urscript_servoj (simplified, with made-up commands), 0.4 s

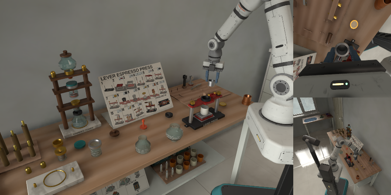R joints 51 19 125 -5 35 63, 319 -331 188, -2 -5 -100, -94 34 0, 46. Torso joints 539. Base. Camera 535 899 717, 13 -87 -47, -99 -13 -2
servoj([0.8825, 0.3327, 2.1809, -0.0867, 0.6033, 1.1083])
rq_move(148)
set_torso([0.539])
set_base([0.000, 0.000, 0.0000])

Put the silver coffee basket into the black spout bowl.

servoj([0.6291, 0.2213, 2.3147, -0.1937, 0.5861, 1.4599])
rq_move(171)
